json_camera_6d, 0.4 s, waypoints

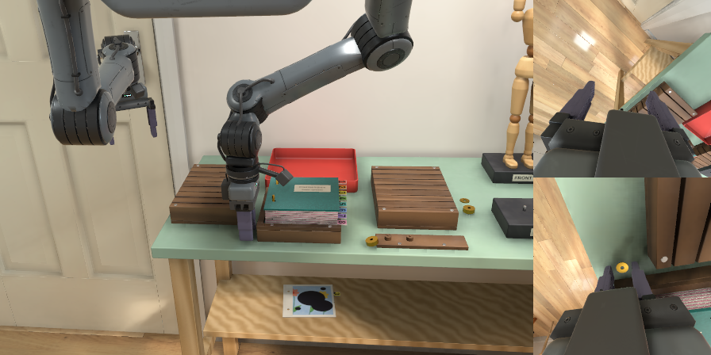R -41 111 1132, 5 90 43, 11 -43 90, 34. L -333 -106 1316, 4 90 43, 92 -20 34, 94. Base. Camera 599, -4 -90 -43
{"right": {"position": [-0.041, 0.111, 1.132], "rotation": [-0.992, -0.006, 0.124, 0.115, -0.429, 0.896], "gripper": 0.034}, "left": {"position": [-0.333, -0.106, 1.316], "rotation": [-0.390, -0.378, 0.839, 0.920, -0.201, 0.337], "gripper": 0.094}, "base": [0.000, 0.000, 0.000]}

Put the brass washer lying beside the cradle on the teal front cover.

{"right": {"position": [-0.040, 0.121, 1.136], "rotation": [-0.992, -0.006, 0.124, 0.114, -0.429, 0.896], "gripper": 0.000}, "left": {"position": [-0.333, -0.106, 1.316], "rotation": [-0.390, -0.378, 0.839, 0.920, -0.201, 0.337], "gripper": 0.094}, "base": [0.000, 0.000, 0.000]}
